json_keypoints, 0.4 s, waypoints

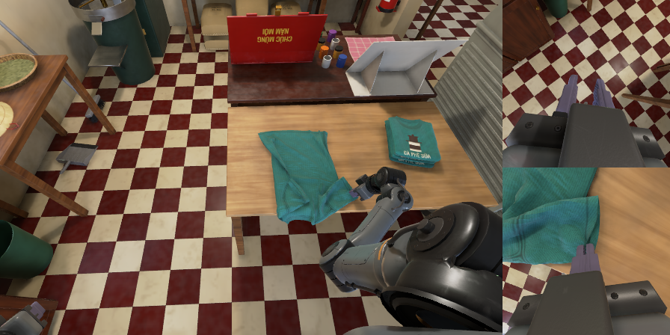R 138 -641 811, 26 -10 -96, -23 -97 4, 3. L 556 223 1112, 57 -2 -82, -10 -99 -5, 28. Base. Head -52 58. Camera 202 -54 1676, 33 -42 -85, -79 -62 0
{"right": {"points": [106.2, -629.2, 926.6, 140.3, -630.0, 811.0, 135.1, -652.0, 811.8]}, "left": {"points": [486.9, 225.4, 1210.6, 553.3, 199.3, 1111.1, 558.2, 247.4, 1113.6]}, "base": [0.0, 0.0, 0.000], "head": [-0.908, 1.011]}

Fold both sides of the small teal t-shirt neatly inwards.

{"right": {"points": [85.3, -609.9, 932.8, 120.4, -621.6, 818.2, 113.6, -640.4, 819.8]}, "left": {"points": [486.7, 225.5, 1210.7, 553.1, 199.4, 1111.2, 558.0, 247.5, 1113.7]}}
